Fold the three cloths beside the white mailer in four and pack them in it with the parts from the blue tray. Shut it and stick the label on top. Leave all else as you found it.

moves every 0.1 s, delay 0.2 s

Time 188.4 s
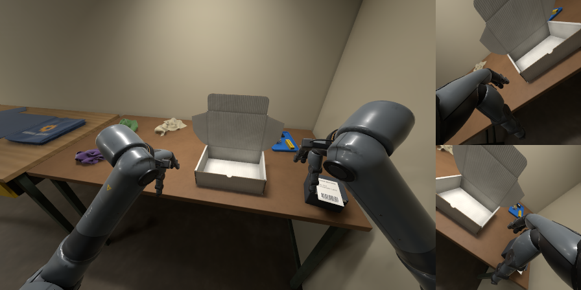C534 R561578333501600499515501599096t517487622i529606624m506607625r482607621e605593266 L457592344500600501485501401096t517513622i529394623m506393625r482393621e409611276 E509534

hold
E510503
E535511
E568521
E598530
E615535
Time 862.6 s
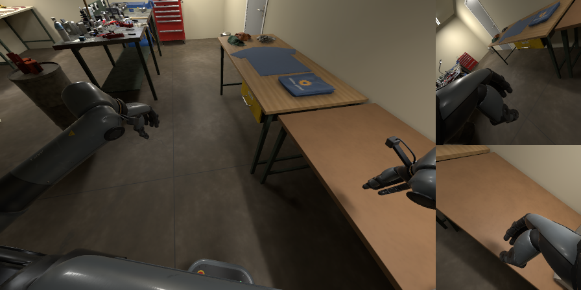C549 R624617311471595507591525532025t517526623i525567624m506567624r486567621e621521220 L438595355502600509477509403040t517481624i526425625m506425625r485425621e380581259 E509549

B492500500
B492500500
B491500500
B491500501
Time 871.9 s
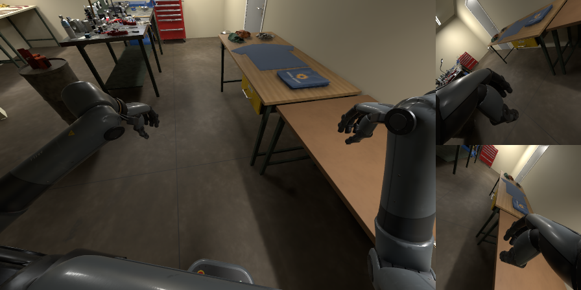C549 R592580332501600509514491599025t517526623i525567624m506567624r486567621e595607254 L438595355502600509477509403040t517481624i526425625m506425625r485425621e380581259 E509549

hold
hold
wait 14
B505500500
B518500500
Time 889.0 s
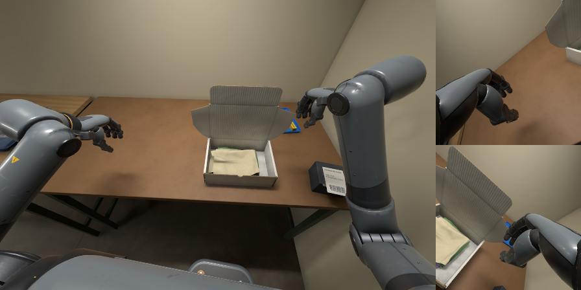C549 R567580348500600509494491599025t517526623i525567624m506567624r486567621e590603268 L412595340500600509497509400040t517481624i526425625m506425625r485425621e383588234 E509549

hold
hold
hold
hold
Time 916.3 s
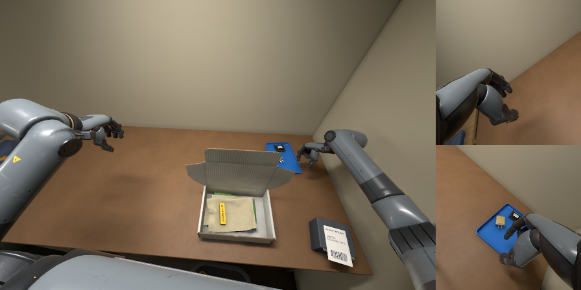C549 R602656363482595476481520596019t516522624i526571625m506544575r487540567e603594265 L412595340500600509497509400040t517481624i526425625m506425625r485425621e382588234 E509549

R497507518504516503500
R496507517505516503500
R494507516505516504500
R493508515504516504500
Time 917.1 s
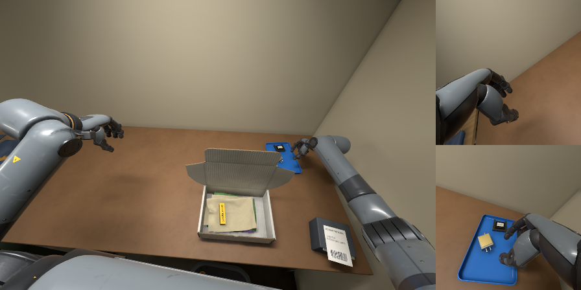C549 R597663379465594501527509596019t516522624i526571625m506544575r487540567e594601268 L412595340500600509497509400040t517481624i526425625m506425625r485425621e382587234 E509549

R484510506504516503500
R482511504504516504500
R485509502503513503500
R488506501502509502500
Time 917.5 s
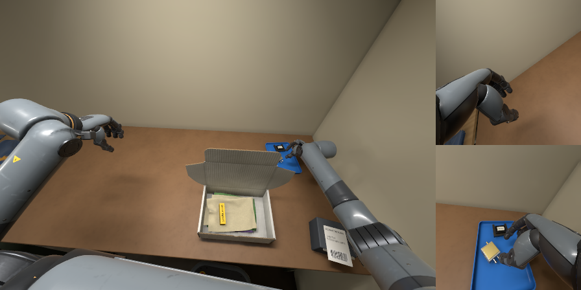C549 R591667383462591515549507587019t516522624i526571625m506544575r487540567e586607265 L412595340500600509497509400040t517481624i526425625m506425625r485425621e382587234 E509549

R494502501502505501500
R498502500
R500501499500500500500
hold
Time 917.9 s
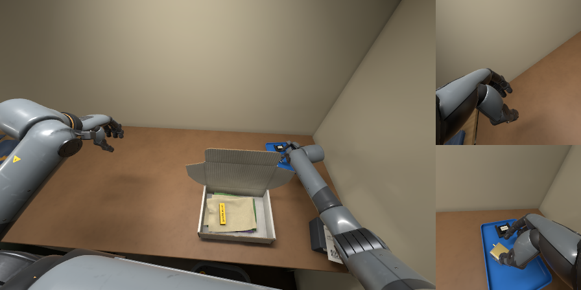C549 R587669383461590522559505581019t516522624i526571625m506544575r487540567e583610264 L412595340500600509497509400040t517481624i526425625m506425625r485425621e383587234 E509549

R500500500t500497500i500503500
R500502501t501491500i501508500
R499503502t500490500i501509500
R497506502499501500500t500493500
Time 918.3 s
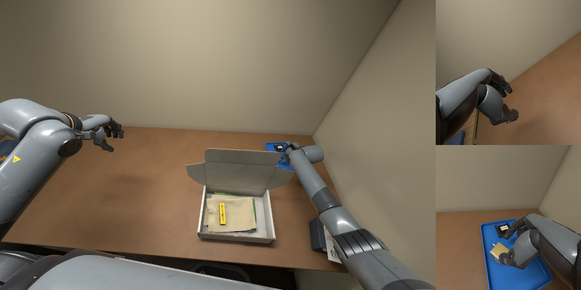C549 R587669383461590522558506581023t517519624i526574625m506544575r487540567e582609264 L412595340500600509497509400040t517481624i526425625m506425625r485425621e382587234 E509549

R496508503499502500500
R496508503
R497507503500501500500
R497506503
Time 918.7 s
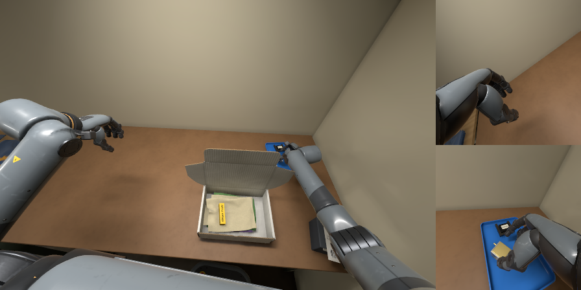C549 R585672384461590522560506580033t517512624i527580625m506544575r487540567e580609267 L412595340500600509497509400040t517481624i526425625m506425625r485425621e382587234 E509549

R498505502500501500500
R499503501
hold
hold
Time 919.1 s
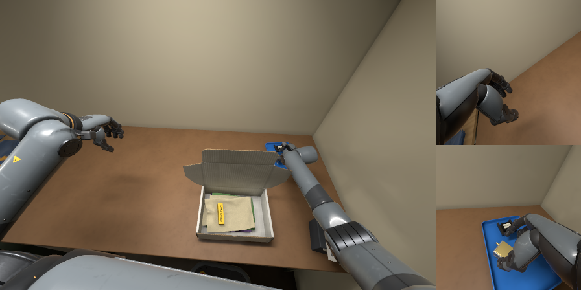C549 R585674385462590522561507579033t517512624i527580625m506544575r487540567e579609268 L412595340500600509497509400040t517481624i526425625m506425625r485425621e382587234 E509549

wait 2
R500502500
R500504500
R500505500
R500506500
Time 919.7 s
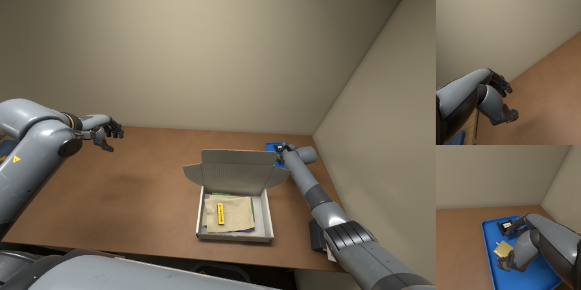C549 R585675385462590522561506579033t517512624i527580625m506544575r487540567e578609269 L412595340500600509497509400040t517481624i526425625m506425625r485425621e382587234 E509549

R500506500
R500506499
R500505499500501500500
R500506500
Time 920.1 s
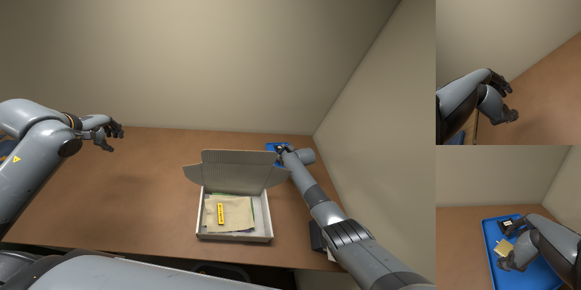C549 R585677385462590522561506579033t517512624i527580625m506544575r487540567e577608269 L412595340500600509497509400040t517481624i526425625m506425625r485425621e382587234 E509549

R500506500
R499505500
R500504500
R500503500
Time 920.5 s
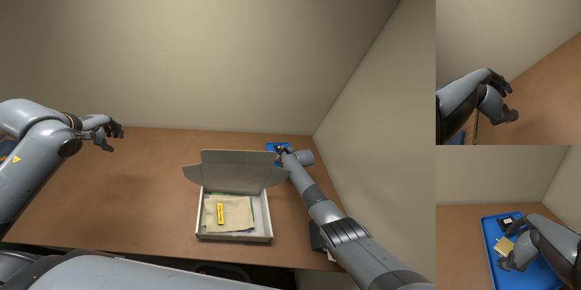C549 R585680385462590522561507579033t517512624i527580625m506544575r487540567e576608270 L412595340500600509497509400040t517481624i526425625m506425625r485425621e382587234 E509549

R500502500
hold
hold
Rt500502500i500499500
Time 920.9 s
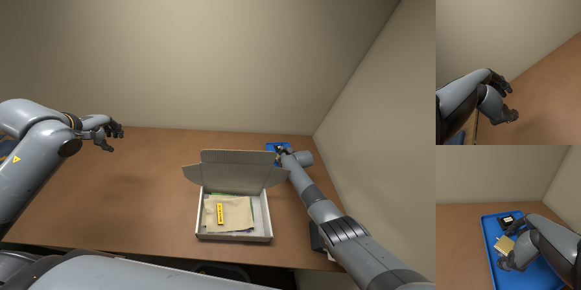C549 R585681386462590522561506579033t517512624i527580625m506544575r487540567e576608271 L412595340500600509497509400040t517481624i526425625m506425625r485425621e382587234 E509549

Rt500506500i499495500
hold
Ri499495500
Rt500499500i499496500
Ri499496500
Ri499496500
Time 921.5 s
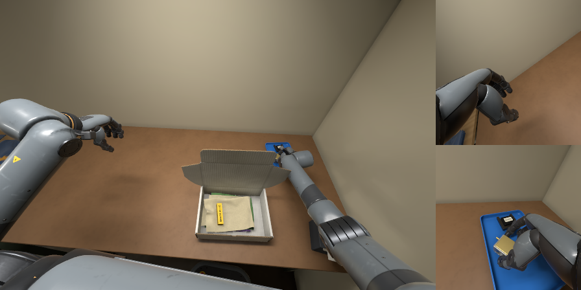C549 R585681385462590522561506579027t517516624i526574625m506544575r487540567e576608271 L412595340500600509497509400040t517481624i526425625m506425625r485425621e382588234 E509549

Ri499496500
Rt501504500i500498500
Rt501509499i500495499m500500498r500500498
Rt501514498i499491497m500500497r500500497
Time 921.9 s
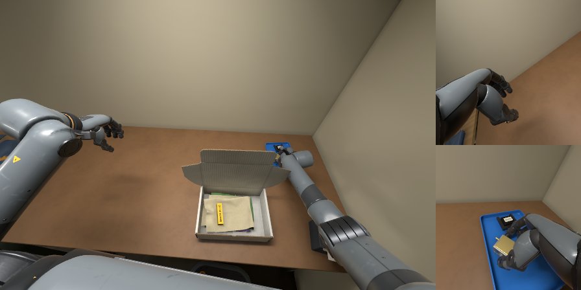C549 R585681385462590522561506579026t517515624i526570625m506544575r487540567e576608271 L412595340500600509497509400040t517481624i526425625m506425625r485425621e382587234 E509549

Rt500511498i499490497r500500497
Rt500509499i499492498m500500497r500500497
Rt501504500i500496500m500500497r500500497
Rt501503500i500497500m500500497r500500497
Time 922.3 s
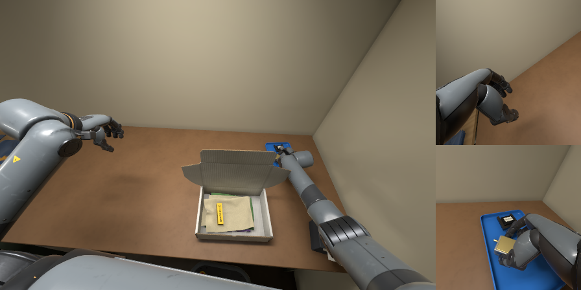C549 R585681385462590522561507579019t517521623i525568624m506544572r487540564e576608271 L412595340500600509497509400040t517481624i526425625m506425625r485425621e382587234 E509549

Rm500500497
Rm500500497r500501498
hold
hold
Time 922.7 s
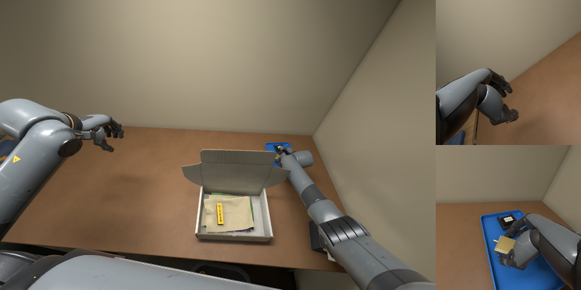C549 R585681385462590522561507579019t517520623i525568625m506544567r487541560e576608271 L412595340500600509497509400040t517481624i526425625m506425625r485425621e382587234 E509549

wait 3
R502496499
R503492499
R504490499t500504499i500496499
R503490499t500504500
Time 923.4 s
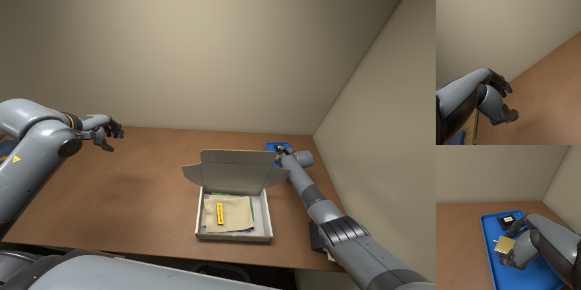C549 R585680385462590522561507579017t517522623i525567624m506544566r487541559e577608270 L412595340500600509497509400040t517481624i526425625m506425625r485425621e382587234 E509549

R503490498t500504500i500496500
R502490499t501505499i500495499r500501499
R502494499t501507499i500494499m500501499
Rt501508499i499493498m500501498r500501498
